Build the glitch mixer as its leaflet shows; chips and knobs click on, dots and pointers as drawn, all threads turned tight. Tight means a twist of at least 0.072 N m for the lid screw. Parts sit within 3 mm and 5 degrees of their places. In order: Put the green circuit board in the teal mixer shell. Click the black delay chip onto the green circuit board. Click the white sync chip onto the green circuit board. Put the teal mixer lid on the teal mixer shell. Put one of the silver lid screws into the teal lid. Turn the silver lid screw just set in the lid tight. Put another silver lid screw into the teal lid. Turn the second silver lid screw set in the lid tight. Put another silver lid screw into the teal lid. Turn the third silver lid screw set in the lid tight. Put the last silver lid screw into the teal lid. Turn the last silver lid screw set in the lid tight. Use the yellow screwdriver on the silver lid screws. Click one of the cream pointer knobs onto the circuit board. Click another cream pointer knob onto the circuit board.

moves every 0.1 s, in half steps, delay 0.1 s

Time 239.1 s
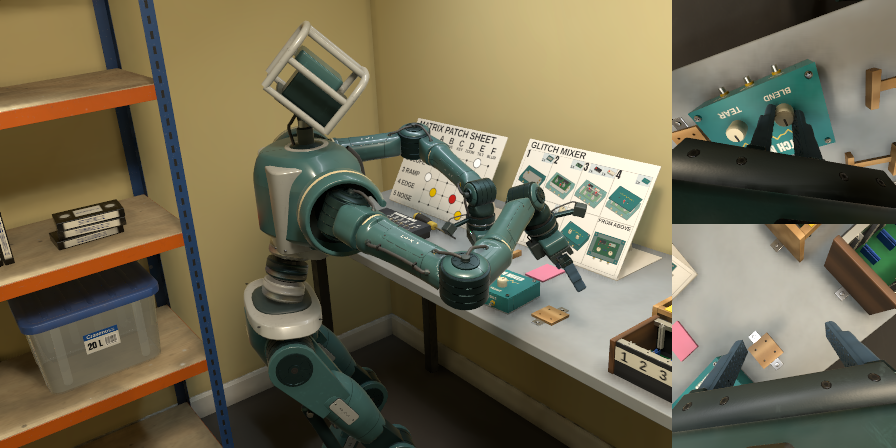C522 R611679579547588502504500400100e542643519 L571698633501600501494499600027e539628699

L500500500
L500496500
L500488500
L500480500
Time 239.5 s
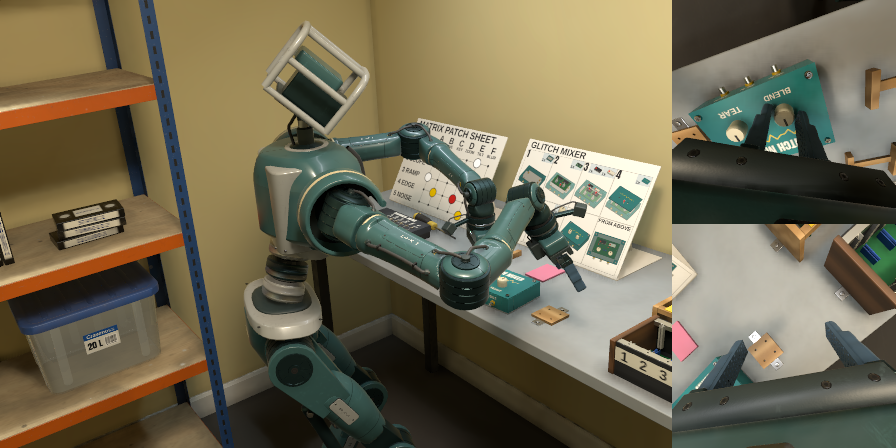C522 R611679579547588502504500400100e542643519 L571697633501600501494499600031e539628699

L499478502
L500484500
hold
hold
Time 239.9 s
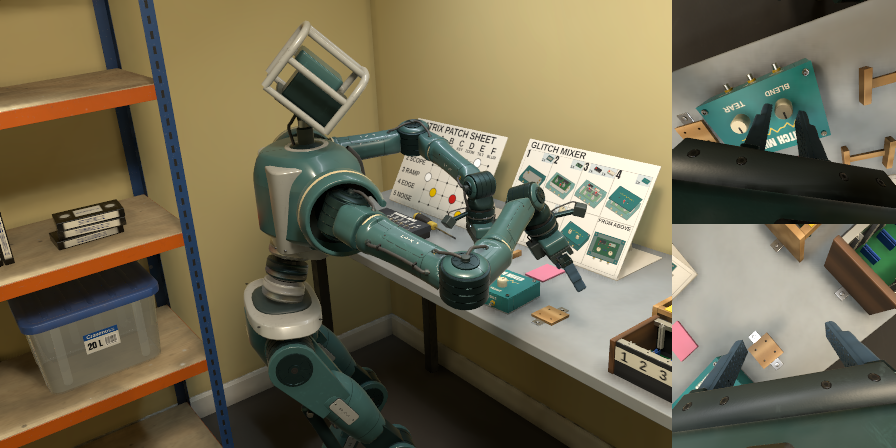C522 R611679579547588502504500400100e542643519 L571693633501600501494499600031e539625699

L500500500500500500482
hold
hold
hold
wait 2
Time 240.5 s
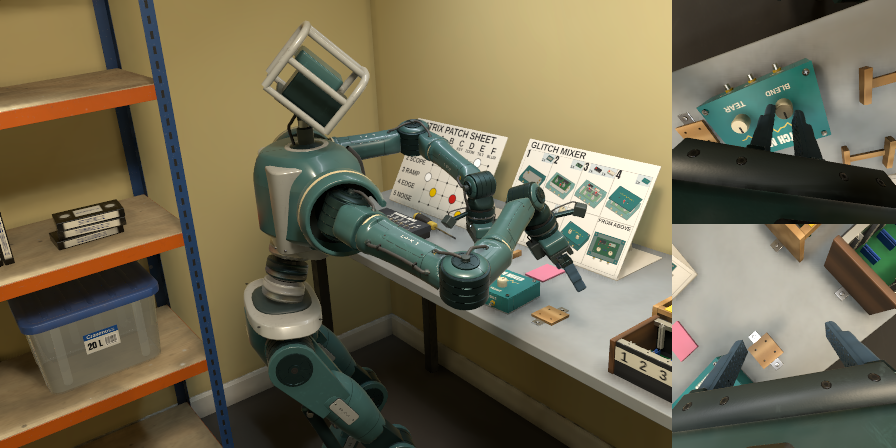C522 R611679579547588502504500400100e542643519 L571693633501600501494499600018e539625699

hold
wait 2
L500506500
L500512500
L500522500
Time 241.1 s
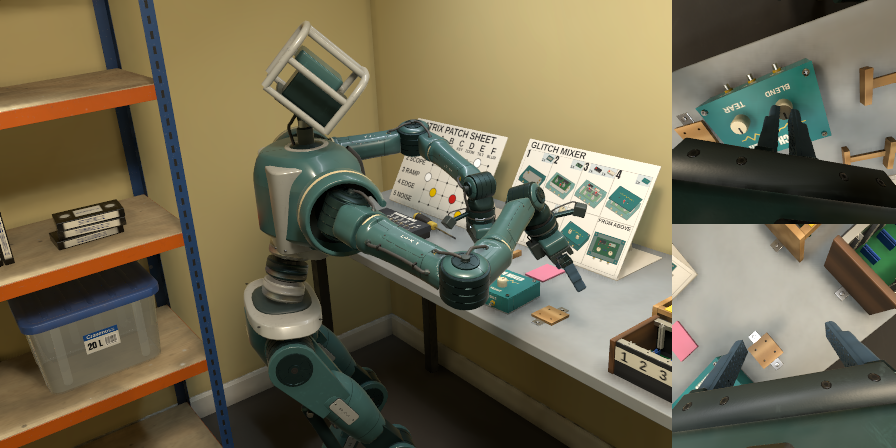C522 R611679579547588502504500400100e542643519 L571694633501600501494499600013e539626699

L500528500
L500534500
L500536500
L500526500
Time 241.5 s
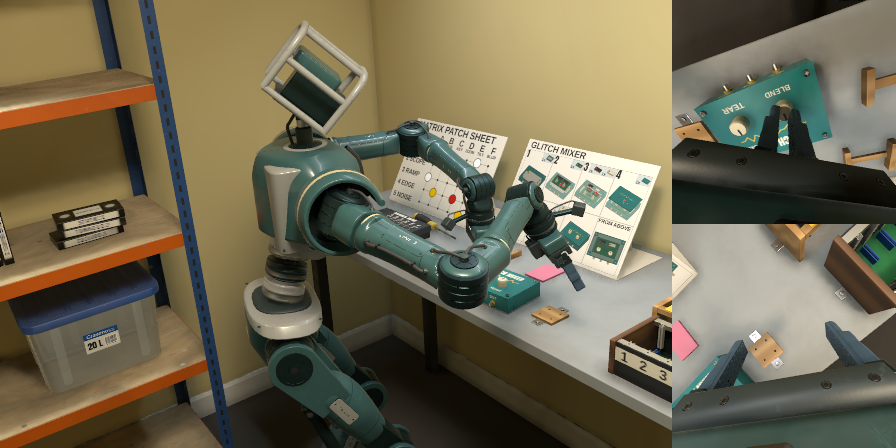C522 R610678580547588502504500400100e542643519 L571695633501600501494500600013e539626699

L500514500
L500502500
L500490500
L500488500
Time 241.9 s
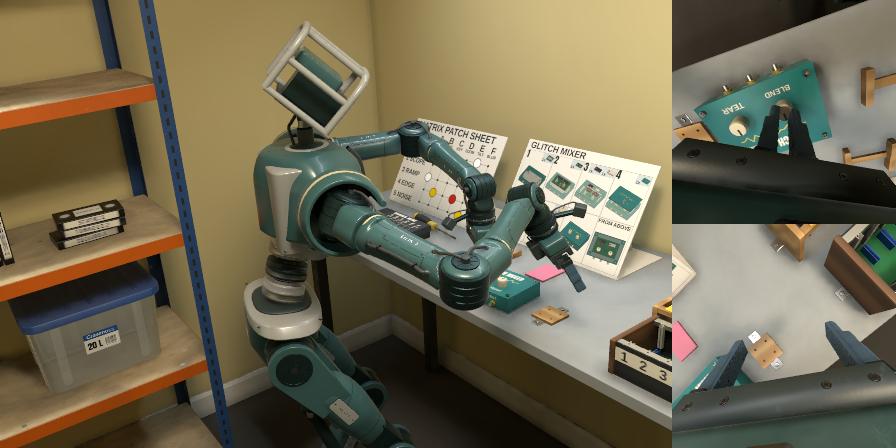C522 R611679579547588502504500400100e542643518 L571694633500600501494499600013e539626699

hold
hold
hold
L500500500500500500506
hold
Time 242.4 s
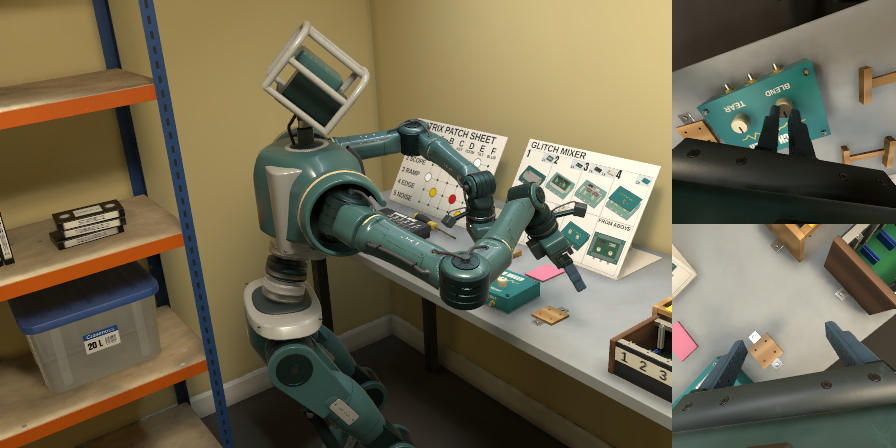C522 R611679579547588502504500400100e542643519 L571693633501600501494499600013e539625699

hold
hold
L498496504498474499500
L494486511498430499500
L489474521496404495500
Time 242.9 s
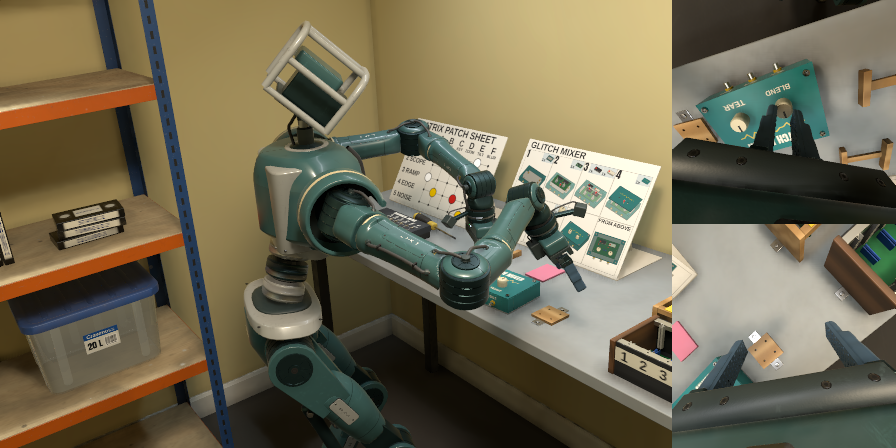C522 R611679579547588502504500400100e542643519 L571693634501600500486500599019e539625700

L483466536492396489500
L479464548487394482540e473454567
L476470553482394479540
L475474557475398478540
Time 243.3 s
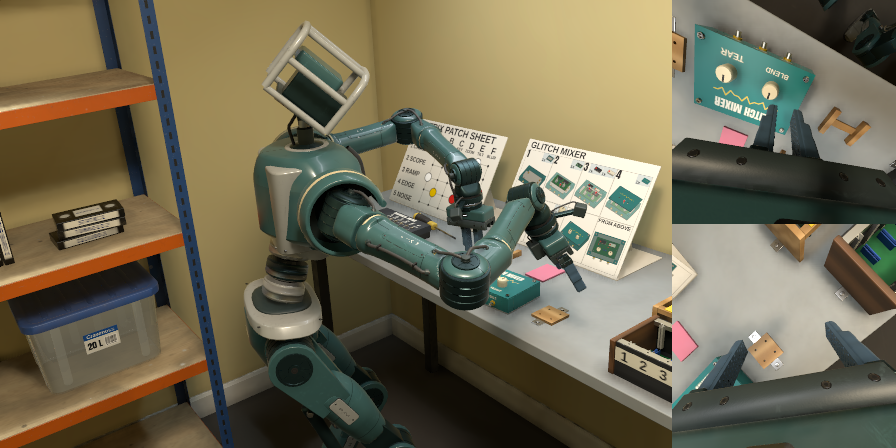C522 R611679579547588502504500400100e542643519 L567686641511599497421510561019e535618711

L474478561469400477540
L473478560464400479540
L473480556459402483540
L477484547456402488540
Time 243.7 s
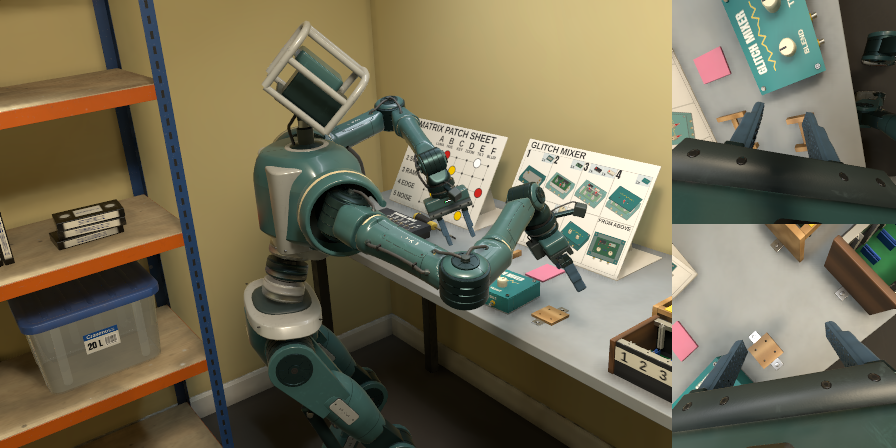C522 R611679579547588502504500400100e542643518 L562681654533594491406532485054e525614730

L484490535454402498537
L491494520452404504500e477526531
L498498508452404509500e492522511
L500500500463426510500
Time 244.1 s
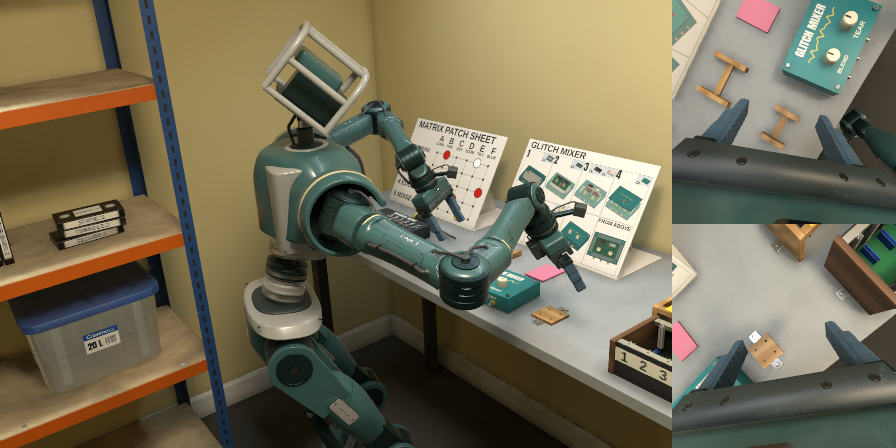C522 R611679579547588502504500400100e542643518 L558678662545588488446517418090e516619741

L500500500483466507500
L500500500
L500502500500500500500
hold
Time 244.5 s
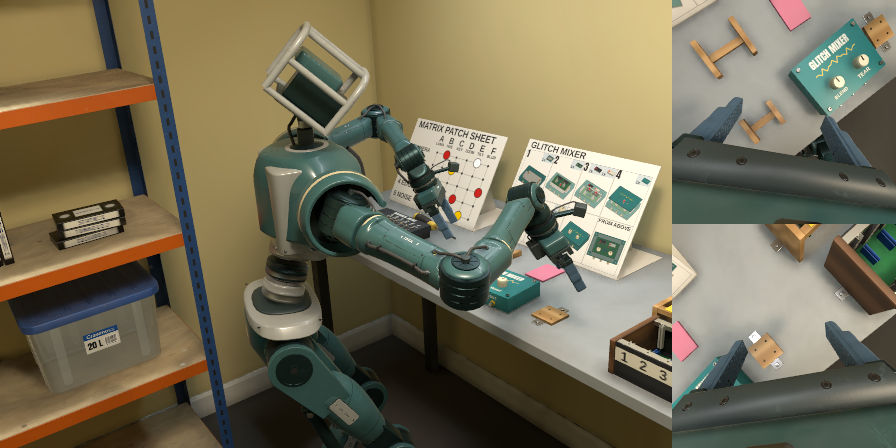C522 R611679579547588502504500400100e542643519 L558678662545588488476499403100e516622742

hold
hold
hold
hold
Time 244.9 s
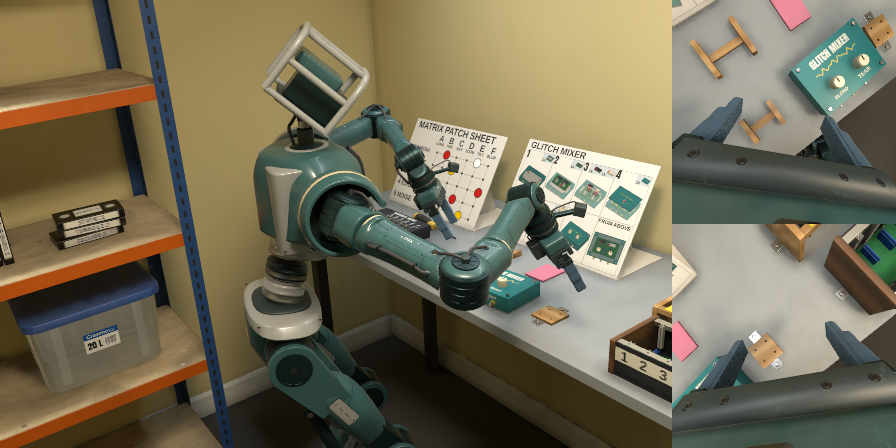C522 R611679579547588502504500400100e542643519 L558678662545588488476499403100e516622742

hold
hold
hold
hold
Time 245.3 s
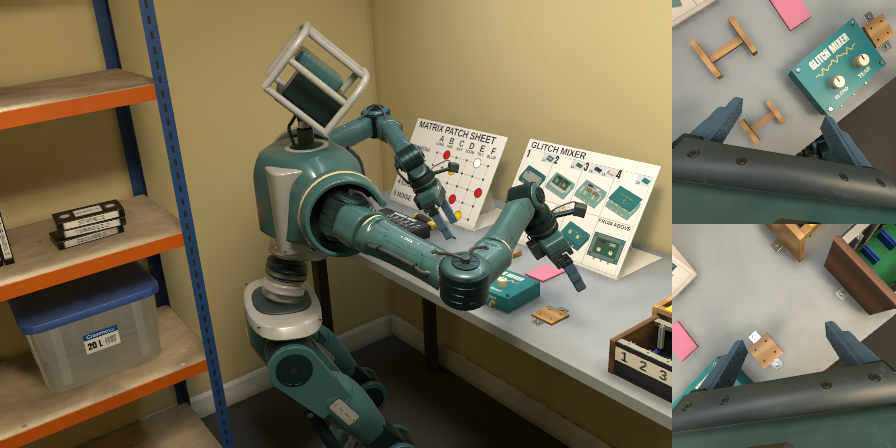C522 R611679579547588502504500400100e542643519 L558678662545588488476499403100e516622742

done
